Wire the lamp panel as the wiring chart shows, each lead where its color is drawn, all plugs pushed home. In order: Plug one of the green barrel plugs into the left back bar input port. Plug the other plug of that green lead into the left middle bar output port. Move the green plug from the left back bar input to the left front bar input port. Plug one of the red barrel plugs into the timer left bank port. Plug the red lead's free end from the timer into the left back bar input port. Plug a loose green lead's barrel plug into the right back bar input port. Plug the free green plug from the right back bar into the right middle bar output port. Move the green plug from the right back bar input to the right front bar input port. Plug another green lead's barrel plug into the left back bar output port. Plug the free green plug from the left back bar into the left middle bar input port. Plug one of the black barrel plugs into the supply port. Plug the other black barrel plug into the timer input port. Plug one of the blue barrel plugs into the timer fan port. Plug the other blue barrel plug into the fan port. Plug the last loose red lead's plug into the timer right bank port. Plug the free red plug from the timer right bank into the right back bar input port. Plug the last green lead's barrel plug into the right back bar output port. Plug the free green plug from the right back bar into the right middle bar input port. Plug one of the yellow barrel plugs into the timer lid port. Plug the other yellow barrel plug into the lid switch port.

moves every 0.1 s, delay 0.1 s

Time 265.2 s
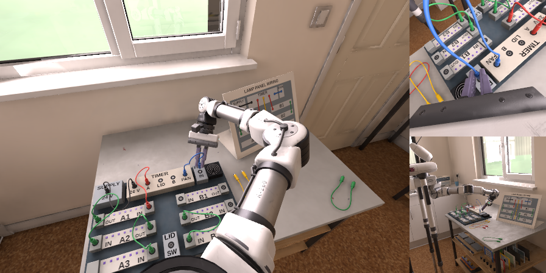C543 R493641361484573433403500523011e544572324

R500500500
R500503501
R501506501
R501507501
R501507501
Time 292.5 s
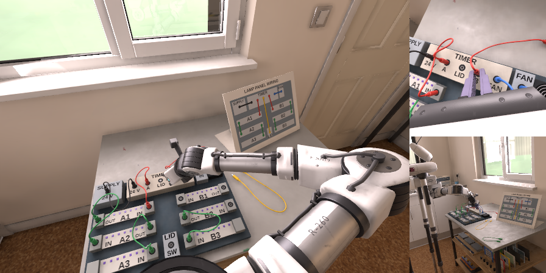C543 R468644355459582539569500572011e570565296

R500508500
R500510500
R500512500e499506503
R500513500e498505504
hold
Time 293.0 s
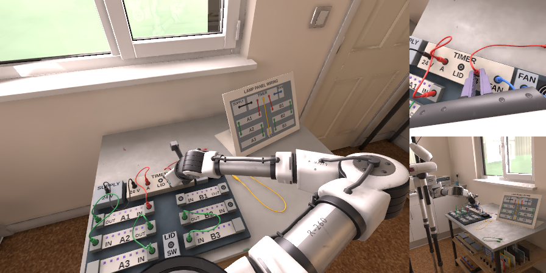C543 R468647355459582540569499572011e570569297

hold
hold
R500505500
R500502500
R500500500
R500499500
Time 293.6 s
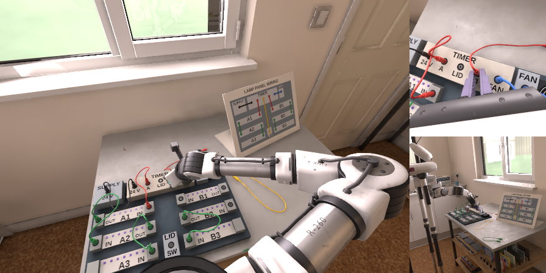C543 R468647355459582540569499572011e570568297

hold
hold
R500499500500500500515
hold
hold
hold
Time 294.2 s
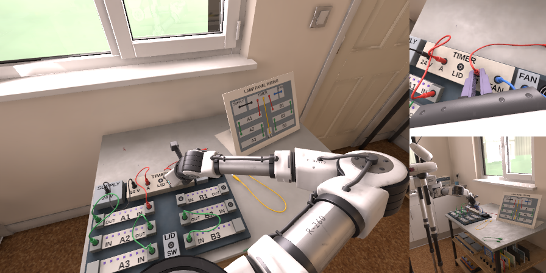C543 R468647355459582539569500572011e569567297

hold
hold
R501498499
R503494497
R505488496
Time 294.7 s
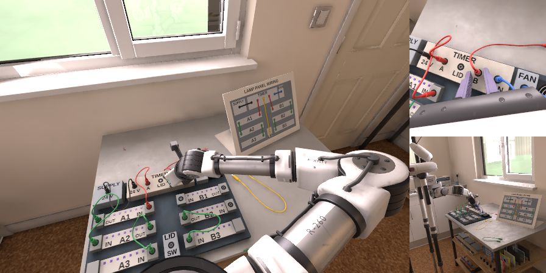C543 R468646354459582539569500572026e570567297

R507482496
R510474499499501499500
R512466502498501498500
R512460508497501498500e498467487
R513458516497501497500e499480490
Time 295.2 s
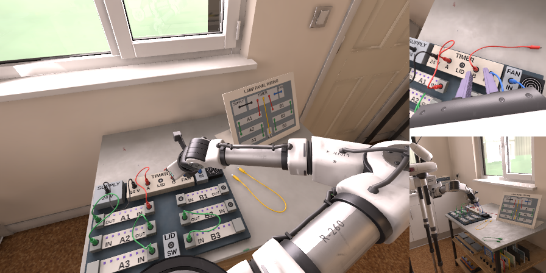C543 R473634354461584538570500572026e571556291

R515462526496501496500e497488498
R516468535495501496500e492490508
R517476544495501496500e488494517
R520486550495501495500e487501523
R521496552495501495500e485507527
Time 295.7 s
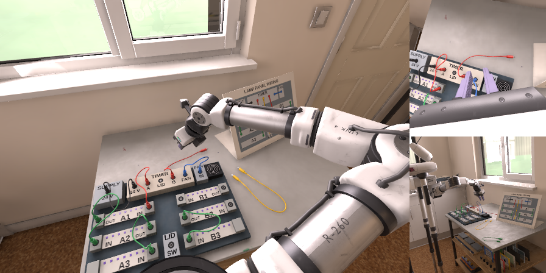C543 R481617370468589532571500570026e568548292

R521506551496502495500e483511530
R519515547496502495500e483513529
R517522541496501495500e483514527
R514526532497501496500
R511526523498501497500
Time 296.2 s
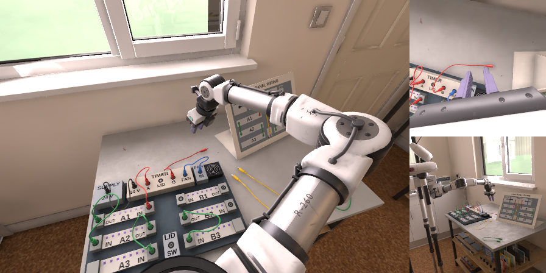C543 R490622394475594525572501569026e559554306

R507524515498501497500
R504519509
R502513505499501499500
hold
hold
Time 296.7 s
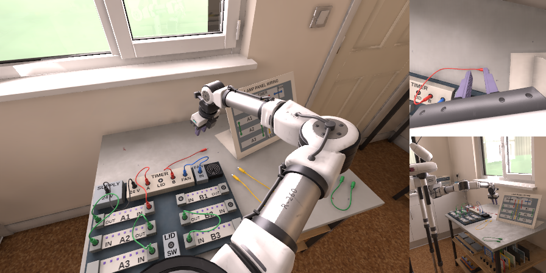C543 R493632400479595522573501568026e555561313

hold
R500501499498496497500
R500501498495491493500
R500501496492485489500e480493516
R501501495490482486500e475492519
R501500495489480485500e471493521
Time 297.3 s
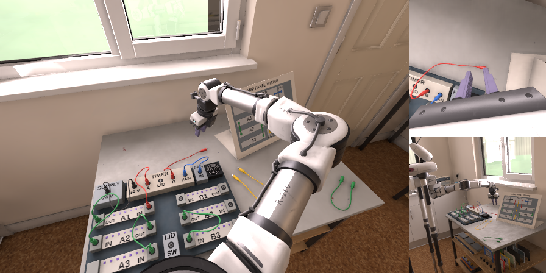C543 R493632399485598514565499576026e551560316

R501500496490479484500e470494520
R501500496491479483500e470493518
R502499497492479482500
R502499498494479481500
R502500498496480481500
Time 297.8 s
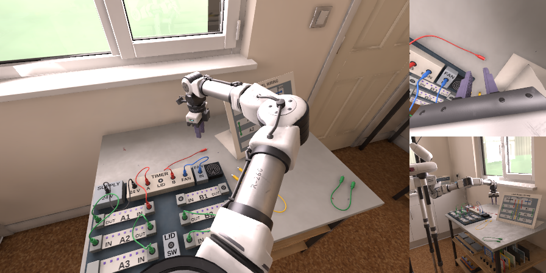C543 R493632397512599496533500595026e537557326

R502499499497480481500
R502498500498479481500e477489507
R502498501499479481500
R501497501501479481500
R501497502503479481500
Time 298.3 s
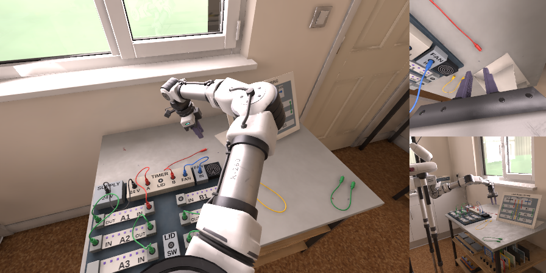C543 R494632397545589502496499600026e525552330

R501498502504480481500e492498502
R500503502504483484500
R499510502504486488500
R499517501503490491500
R499523500502493494500
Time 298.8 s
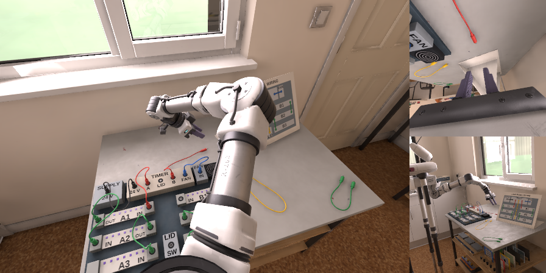C543 R495632398565572526464499593026e520551331

R499528500502495496500
R498529500502496497500
R498529500502496497500
R499527500501497497500
R499523500501497498500
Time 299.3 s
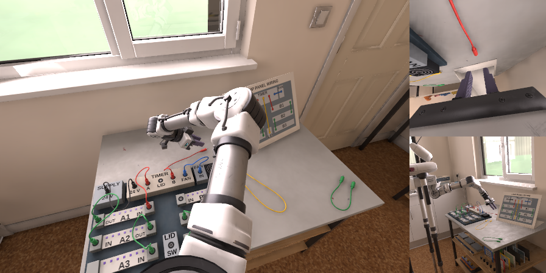C543 R494646398568565535455499589026e517559334

R499517500501498499500
R500509500
hold
hold
hold
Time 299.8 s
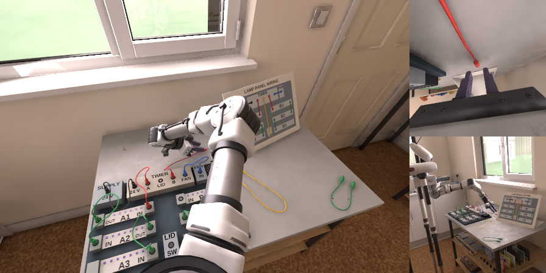C543 R494653398568563537452499588026e516564335

R500501500
R502502501500500499500
R503504502e501508501
R503505502e505511500
R503505502500501500500e505511500
R504504502
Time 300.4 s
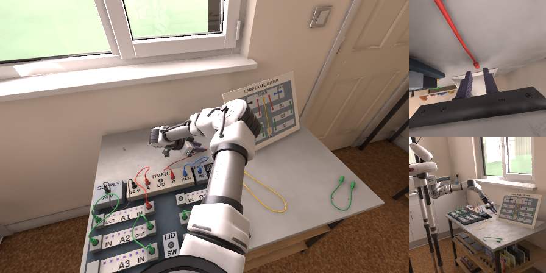C543 R495655399569563537453500588026e517566335

R504504502501501499500
R503505502
R502504502
R502504501
R502505501
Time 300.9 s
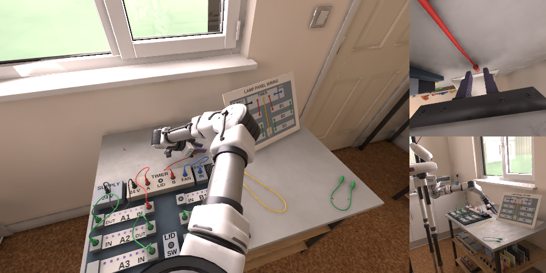C543 R496657400570562537454500589026e517570336

R502506501
R501506501
R501506500
R500504500
R500500500
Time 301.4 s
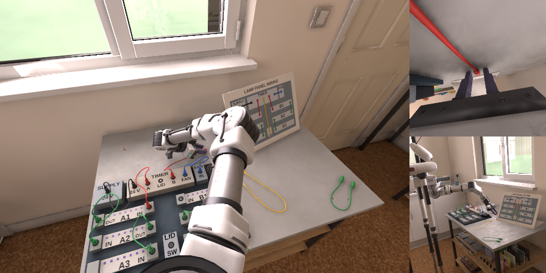C543 R497659400570561537454500589026e517571336

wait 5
R500500500500500500474
hold
hold
hold
hold
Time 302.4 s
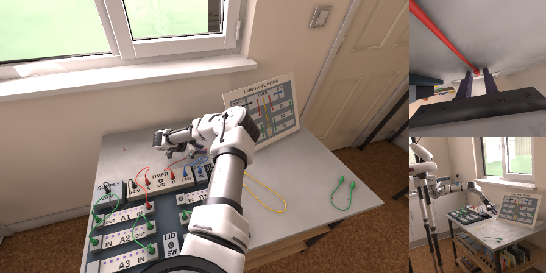C543 R497659400570562537454500589019e517571336

hold
hold
R500497499
R500493498
R499486496498501502500
R498481494497501505500
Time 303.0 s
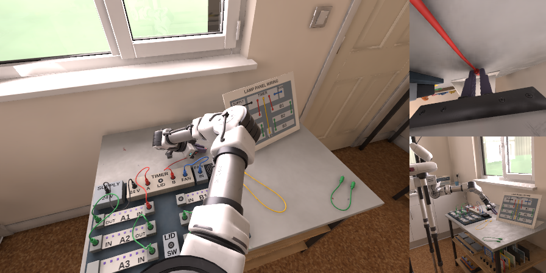C543 R497658400570562537454500589011e518570335

R497474490495501509500
R496469486494502512500
R495463482491503517500e530471483
R493461479489503521500
R492458477488504525500
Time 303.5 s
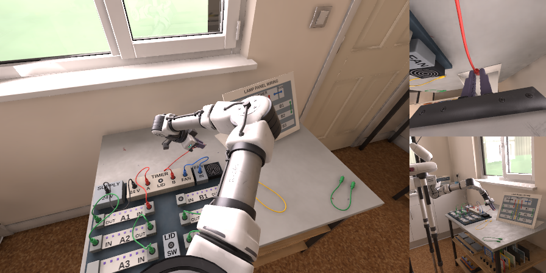C543 R495646395561574530456500590011e528560331

R491458475488504526500
R490461473488504527500e537490473
R488466469488504527500
R487473464488504527500
R486479459489504528500
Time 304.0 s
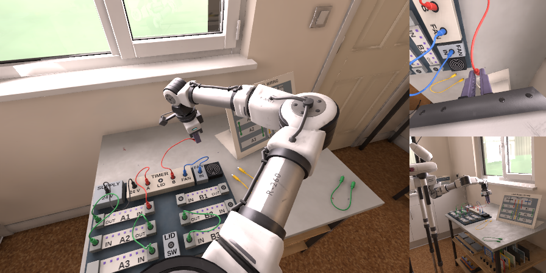C543 R490624380519598508462500592011e547552317

R485487455489504528500e539523469
R484493451489503528500e537528467
R484497448490503528500e536535463
R484498449490504527500e534543461
R486501454491503524500e527543464
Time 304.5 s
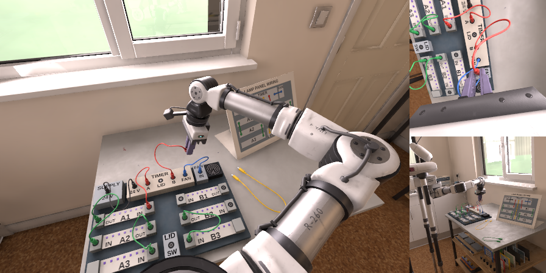C543 R483617357472596490467500594011e566564301

R488505461493502521500e520540467
R491511470495502516500
R494515478496502511500
R496520486
R498523492499500502500
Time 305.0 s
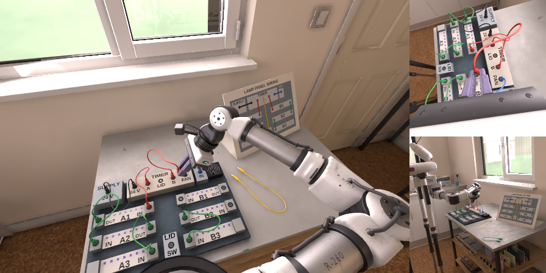C543 R478621339442580483472500596011e576583285

R498525495e500513496
R499525496e500511496
R500525496e500510496
R500525496e500510496
R500522497
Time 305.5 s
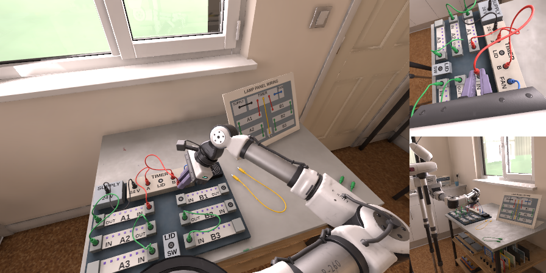C543 R477634336441579482472501596011e576590282

R499518497
R499513498
R500510498
hold
R500502500
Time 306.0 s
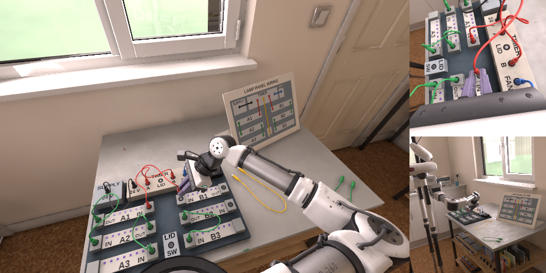C543 R477642334441579482472501596011e576594281

hold
hold
hold
R501503499
R501506499
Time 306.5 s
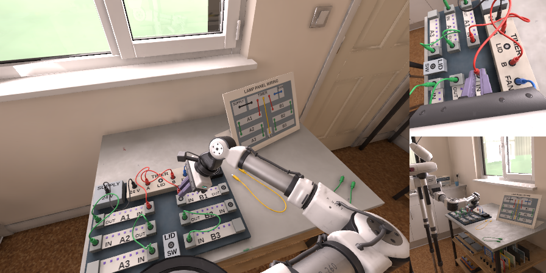C543 R477643334441579482472501596011e576595281

R501508500
R501507501
R501506501
R501506500
R500507500
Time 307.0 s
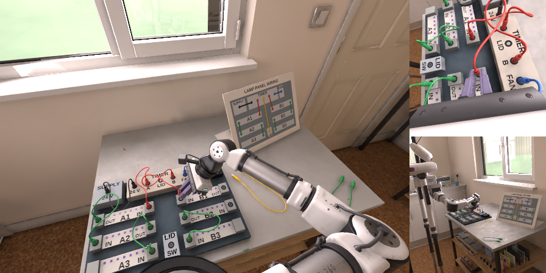C543 R477646334441579482472501596011e576596280

R500507500
R500508500e500502499
R500509500e500500500
R500511500
R500511500
